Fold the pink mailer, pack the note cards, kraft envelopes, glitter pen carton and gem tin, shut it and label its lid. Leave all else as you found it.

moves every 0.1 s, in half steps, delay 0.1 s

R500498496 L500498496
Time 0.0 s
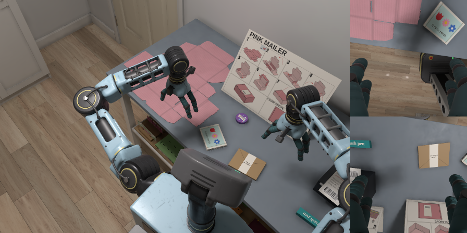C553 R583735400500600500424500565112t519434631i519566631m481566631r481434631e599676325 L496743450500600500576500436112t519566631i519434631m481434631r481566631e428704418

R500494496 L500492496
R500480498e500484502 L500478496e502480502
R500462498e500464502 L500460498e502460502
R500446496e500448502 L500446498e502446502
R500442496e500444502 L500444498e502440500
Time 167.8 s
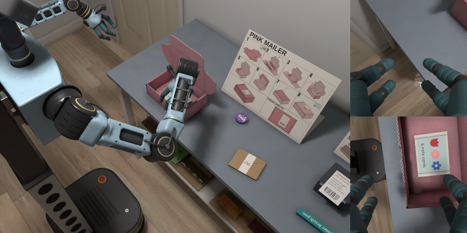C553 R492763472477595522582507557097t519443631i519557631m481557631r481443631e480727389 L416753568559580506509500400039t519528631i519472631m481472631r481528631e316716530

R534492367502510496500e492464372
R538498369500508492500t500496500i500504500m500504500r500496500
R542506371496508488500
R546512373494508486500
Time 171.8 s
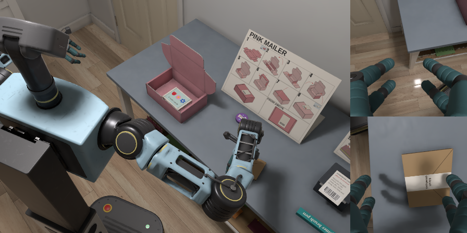C553 R555781408500600500564500577106t519439631i519561631m481561631r481439631e528703340 L383752528550580531552500415039t519528631i519472631m481472631r481528631e310716450

B495475530
B497487516
hold
hold
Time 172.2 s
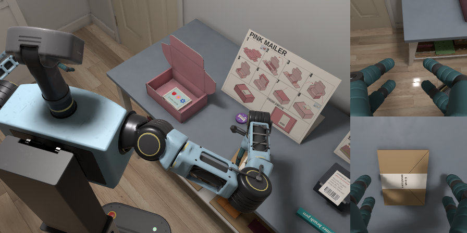C553 R562781416500600500556500583106t519439631i519561631m481561631r481439631e542703345 L379752518547581536561500420039t519528631i519472631m481472631r481528631e314716433

hold
hold
hold
hold
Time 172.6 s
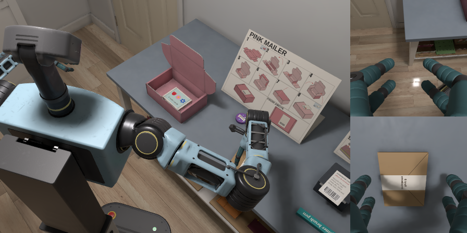C553 R561780416500600500556500583106t519439631i519561631m481561631r481439631e541704345 L378753519547580536560500420039t519528631i519472631m481472631r481528631e313716434

hold
hold
R496506490
R494518482500502500500
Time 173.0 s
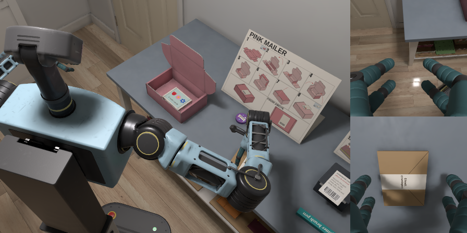C553 R561780416500600500556500583106t519439631i519561631m481561631r481439631e541704345 L379753519547581536560500420039t519528631i519472631m481472631r481528631e313716434

R494536484
R496550490
R500550496
R500542498
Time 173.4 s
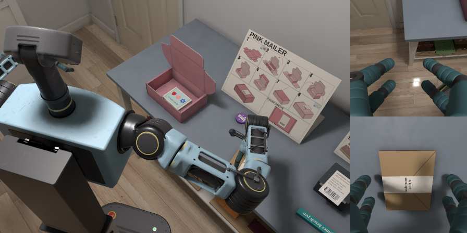C553 R561785414500600500556500583106t519439631i519561631m481561631r481439631e541705345 L379753519547580536560500420039t519528631i519472631m481472631r481528631e314716433

R500526498
hold
hold
Rt500506500i500495500m500495500r500506500
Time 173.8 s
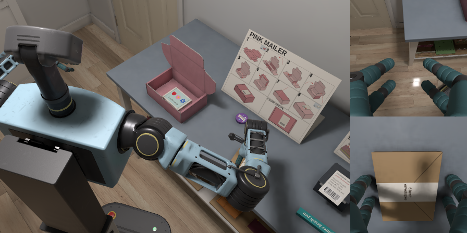C553 R561791414500600500557500582106t519439631i519561631m481561631r481439631e541705346 L379753519547580536560500420039t519528631i519472631m481472631r481528631e314716433

Rt500512500i500488500m500489500r500512500
Rt500512500m500489500
Rt500505500i500491500m500491500r500504500
Ri500501500m500501500
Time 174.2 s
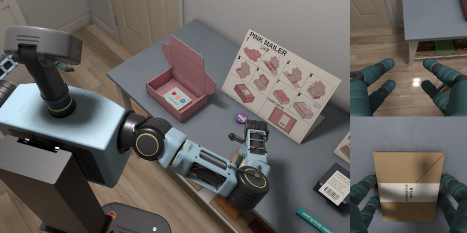C553 R561791414500600500557500582087t519449631i519553631m481552632r481448631e541705346 L379753519547580536560500420039t519528631i519472631m481472631r481528631e314716433

Rt500505501i500494501m500495501r500507501
Rt500510501i500487501m500488501r500515501
Rt500513501i500480501m500482501r500519501
Rm500482501
Rt500511500r500516500
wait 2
R498488498
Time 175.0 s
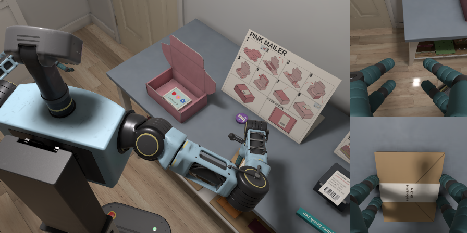C553 R561791414500600500557500582083t519452631i519551631m481551632r481451632e541705346 L379753519547580536560500420039t519528631i519472631m481472631r481528631e314716433

R498474498
R498452498
R494436502
R468440521504502504500e502488496
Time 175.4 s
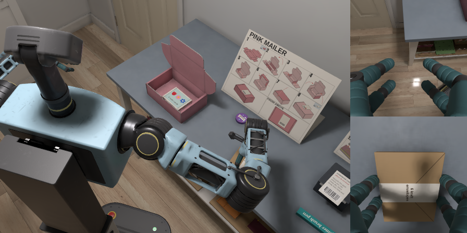C553 R561787414500600500557500582083t519452631i519551631m481551632r481451632e541705345 L379753519547580536560500420039t519528631i519472631m481472631r481528631e313716433

R437456547506504508500
R413468565510506512500
R403476574510508514500
R399478578508508512500e529472558
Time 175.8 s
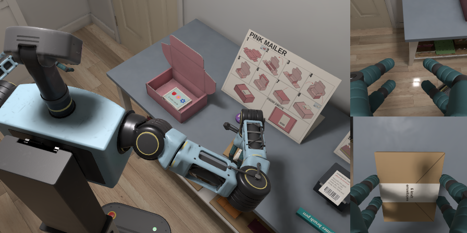C553 R553779420497600503558499582083t519452631i519551631m481551632r481451632e542703346 L379753519547580536560500420039t519528631i519472631m481472631r481528631e314716434

R403478578506512508500e517510560
R407480583502514504500e497566564
R411480591498516500500
R412480601496514496500
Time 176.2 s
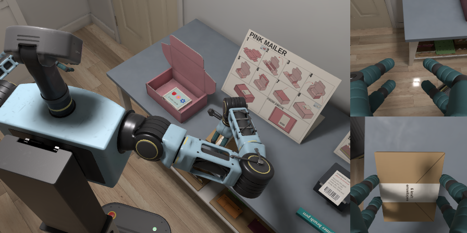C553 R537776433493600506563500578083t519452631i519551631m481551632r481451632e545704355 L379753519547581536560500420039t519528631i519472631m481472631r481528631e313716434

R416478607494514494500
R418478611494514492500
R422478611494514492500
R424478611494514492500
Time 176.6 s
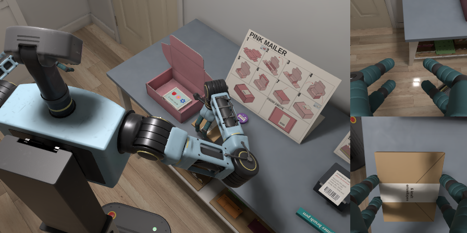C553 R524774449495600503570501572083t519452631i519551631m481551632r481451632e539722372 L379753519547581536560500420039t519528631i519472631m481472631r481528631e313716433

R426478609496512492500
R426480609
R426480607
R426482607
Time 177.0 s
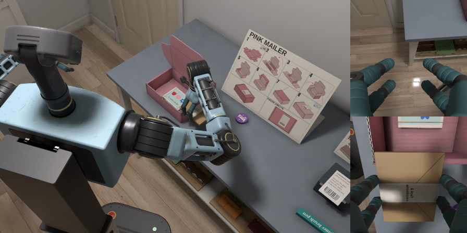C553 R510770470500600500575500567083t519452631i519551631m481551632r481451632e527729399 L378753519547581536560500420039t519528631i519472631m481472631r481528631e313716433

R428482605
R430482603
R434482597
R445486581
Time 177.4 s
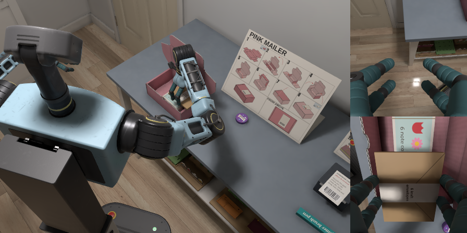C553 R500768485500600499575500566083t519452631i519551631m481551632r481451632e518726412 L378753519547581536560500420039t519528631i519472631m481472631r481528631e313716433

R459490561
R475494536
hold
hold
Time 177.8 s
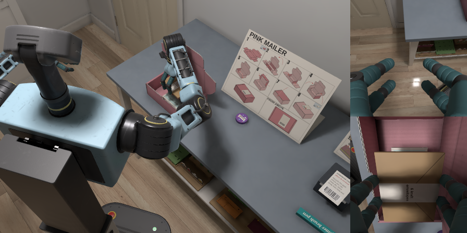C553 R492766497501600500575500567083t519452631i519551631m481551632r481451632e509722423 L378753519547580536560500420039t519528631i519472631m481472631r481528631e313716433

hold
hold
hold
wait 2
R504500496
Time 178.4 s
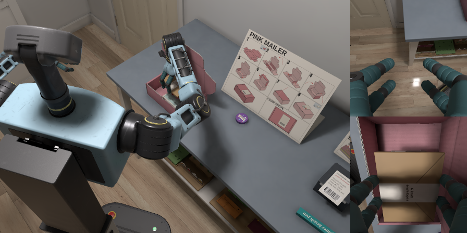C553 R492766498500600500575499567083t519452631i519551631m481551632r481451632e509721424 L378753519547580536560500420039t519528631i519472631m481472631r481528631e313716433

hold
hold
hold
R502524498
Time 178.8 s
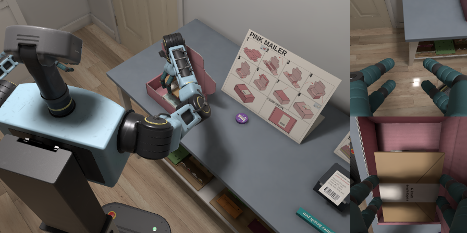C553 R492766498500600500575500567083t519452631i519551631m481551632r481451632e509721423 L378753519547580536560500420039t519528631i519472631m481472631r481528631e313716433

R502548498
R502568496
R502574496500500500500
R502574496
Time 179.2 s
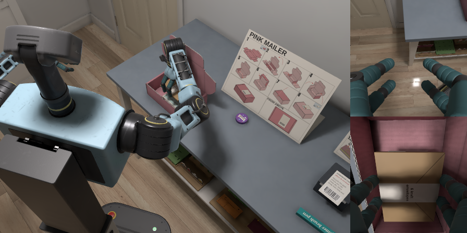C553 R492774498500600500575500566083t519452631i519551631m481551632r481451632e508723423 L378753519547580536560500420039t519528631i519472631m481472631r481528631e313716433

R500570496
R500556498
R500542498t500508501i500486501m500487501r500511501
R502524498t500503500i500495500m500496500r500504500
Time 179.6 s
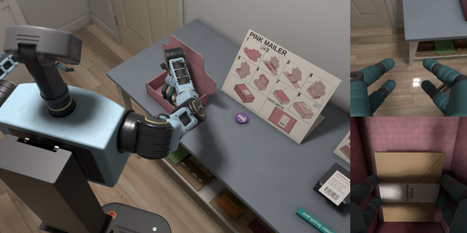C553 R492785498500600500575500567083t519452631i519551631m481551632r481451632e505725422 L378753519547580536560500420039t519528631i519472631m481472631r481528631e313716433

Rt500499500i500501500m500501500r500499500
Rt500497500i500503500m500503500r500497500
Rt500495500i500505500m500505500r500495500
Rt500493500i500505500m500506500r500494500
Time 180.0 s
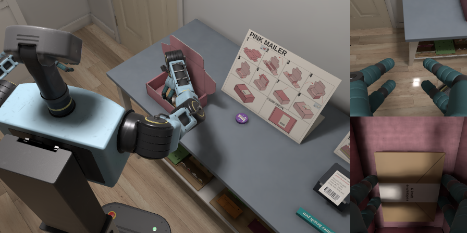C553 R492787498500600500575500567089t519449631i519554631m481553631r481448631e505726422 L378753519547580536560500420039t519528631i519472631m481472631r481528631e313716433

Rt500495500i500503500m500503500r500496500
Ri500501500m500500499
R500498496t500497500i500502500m500502500r500496500
R500496496
R500494496
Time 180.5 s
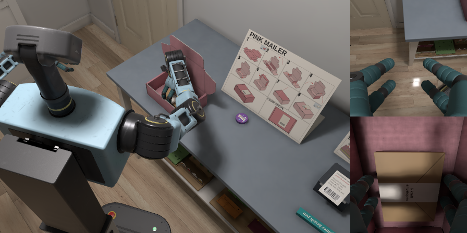C553 R492787498500600500575500567099t519443631i519558631m481557631r481443632e505726422 L378753519547580536560500420039t519528631i519472631m481472631r481528631e313716433

Rm500501500
hold
hold
hold
hold
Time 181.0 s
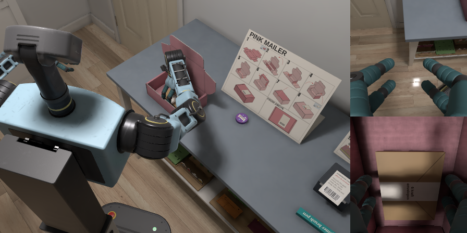C553 R492786498500600500575500567103t519441631i519560631m481560631r481440631e505726422 L378753519547580536560500420039t519528631i519472631m481472631r481528631e313716433

R502464498
R500428498
R502402498e522474508
R506398492t500506500i500494500m500495500r500505500
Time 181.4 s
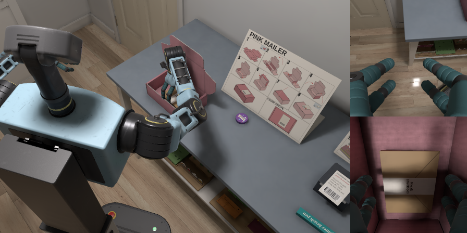C553 R492780498500600501575499567103t519441631i519560631m481559631r481440631e506725422 L378753519547580536560500420039t519528631i519472631m481472631r481528631e313716433

R533420463504500500500t500512500i500488500m500489500r500511500
R563448431510500498500t500512500i500488500m500489500r500511500
R588472405516498498500t500511500i500489500m500489500r500510500
R600482394518498496500t500512500i500488500m500489500r500510500
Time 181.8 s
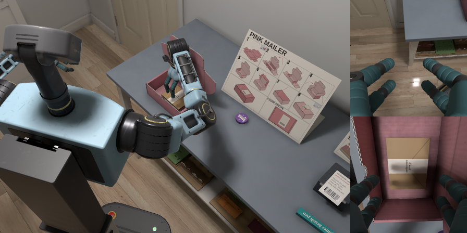C553 R498768492501600504575496567081t519452631i519549631m481550631r481450632e513724418 L378753519547580536560500420039t519528631i519472631m481472631r481528631e313716433

R600484390518498496500t500512500i500488500m500489500r500510500
R600486390518498496500t500512500i500489500m500489500r500510500
R600486390518498498500t500506500i500488500m500489500r500511500e582478357
R602486392518498498500t500505500i500495500m500490500r500511500e576458351
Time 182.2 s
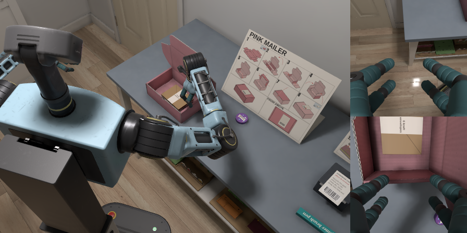C553 R514765475502599516574488566054t519466631i519536631m481538632r481461632e529728397 L378753519547580536560500420039t519528631i519472631m481472631r481528631e313716433

R602486390518500496500t500504500i500495500m500495500r500505500
R600486394518500496500i500497500m500496500r500505500
R583486407514498496500t500504499i500493499m500495499r500505499
R567488427512498496500t500501500i500498500m500498500r500503500
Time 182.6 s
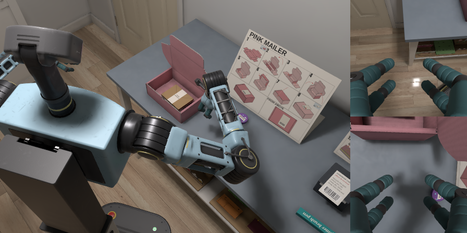C553 R532763456504596527574479564042t519471631i519529631m481530631r481470632e542715366 L379753519547580536560500420039t519528631i519472631m481472631r481528631e313716433

R553490441510498498500e529386426
R545490447508498498500t500499500m500501500e515412434
R553488439512496498500i500501500e477490418
R569490421514498498500
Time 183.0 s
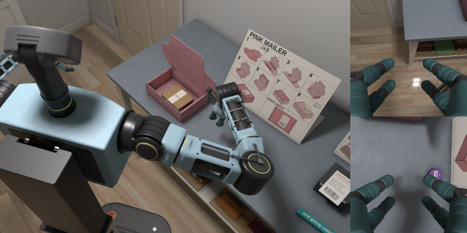C553 R540761448504595532573475564041t519471631i519528631m481529631r481471632e545702356 L379753519547580536560500420039t519528631i519472631m481472631r481528631e314716433

R590492399516500496500
R602498384516502494500r500500499
R602504378
R598512378500502494500
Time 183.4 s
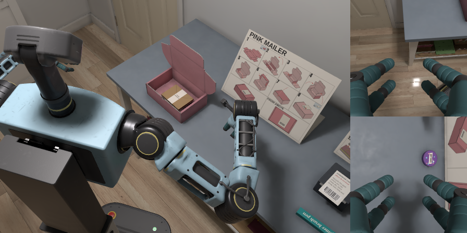C553 R553760434504591542571468562041t519471631i519529631m481529631r481471631e534713339 L378753519547580536560500420039t519528631i519472631m481472631r481528631e313716433

R594518381490500496500
R590524381484500498500
R586528383480498498500
R582530383480498500500e486504488
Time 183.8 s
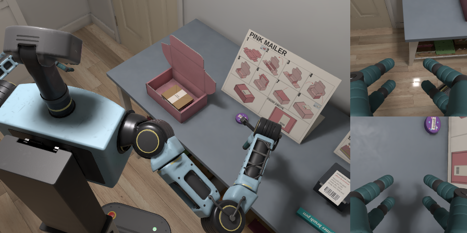C553 R570763413506593537570470564042t519471631i519529631m481529631r481471631e524715329 L379753519547580536560500420039t519528631i519472631m481472631r481528631e314716434

R582532383478498498500e488514498
R582532383478500500500
R580534383478500500500
R580534383478500500500
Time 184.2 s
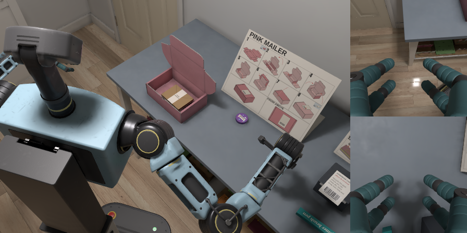C553 R582767397506596528570476568042t519471631i519529631m481529631r481471631e523716329 L379753519547580536560500420039t519528631i519472631m481472631r481528631e314716434

R580534383478498500500
R580532383478498500500
R580532383478498500500
R580532385478500498500
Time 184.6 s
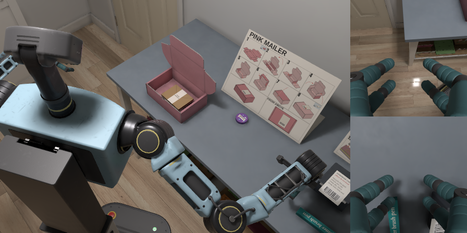C553 R596772378506598518569483571042t519471631i519529631m481529631r481471631e526714330 L379753519547580536560500420039t519528631i519472631m481472631r481528631e314716434

R576532389482500498500
R572530395486500498500
R559526411
R545520429494500500500
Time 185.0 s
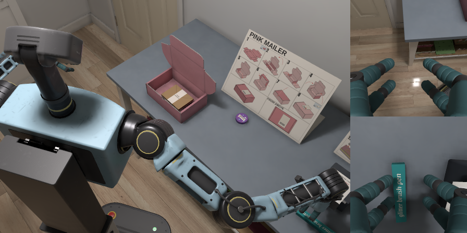C553 R609777361507599509568489572042t519471631i519529631m481529631r481471631e532711334 L379753519547580536560500420039t519528631i519472631m481472631r481528631e314716434

R527512454
hold
R500504488
hold
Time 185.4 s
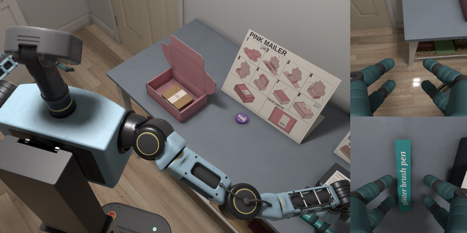C553 R614779353506600507568490573042t519471631i519529631m481529631r481471631e536709339 L379753519547580536560500420039t519528631i519472631m481472631r481528631e314716434

hold
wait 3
R496500502
hold
hold
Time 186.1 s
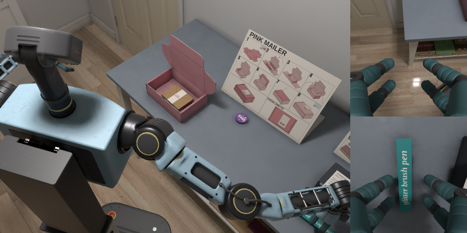C553 R614779353507600507568490573042t519471631i519529631m481529631r481471631e536710339 L379753519547581536560500420039t519528631i519472631m481472631r481528631e314716434

hold
hold
R496512498
R494528498
R494540498
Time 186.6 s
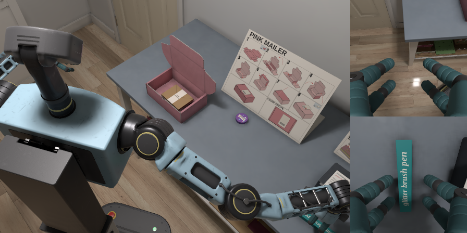C553 R613780354507600507568490573042t519471631i519529631m481529631r481471631e536710339 L379753519547580536560500420039t519528631i519472631m481472631r481528631e314716434

R496544498
R498540498
R498534498
R498522498
